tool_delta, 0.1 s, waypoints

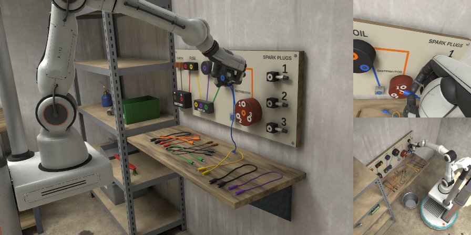R 192 225 1258, 0 92 39, 99 -6 14, 0, tips 25 53 155, 26 78 157, 9 64 89, -15 61 79, -31 59 72. Base. Camera 1315, -2 26 97, 100 7 0

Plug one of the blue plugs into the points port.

R506511405495496505500t503524486i505477485m500500500r500501500l501500500 B500500500
